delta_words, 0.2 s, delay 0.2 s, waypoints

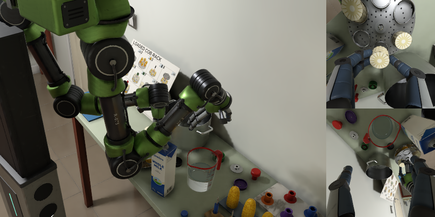R 192 735 981, -9 94 34, -96 1 -28, 126, tips 0 -75 145, 12 74 147, -12 74 147. L 5 906 1136, 0 100 0, -1 0 100, 35, tips 0 25 145, 12 -26 146, -12 -27 147. Base. Camera 1902, 2 57 82, 100 -3 0

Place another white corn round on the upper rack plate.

R right 0 tipaway 0t500499500i500500500m500500500 L down 30 away 3 ccw 1 close 14t500488497i500510497m500511497 B500500500
